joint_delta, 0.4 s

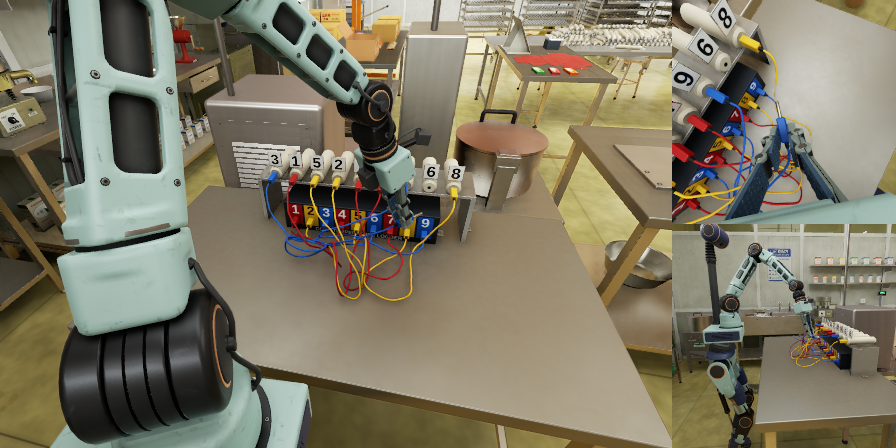R joints -23 29 -52 116 26 28 8, 491 -224 1036, 23 -29 -93, -77 -64 1, 14. Torso joints 423. Base. Camera -110 -181 1465, 79 13 -60, 14 -99 -3

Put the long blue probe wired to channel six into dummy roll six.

R824488749386576555002486
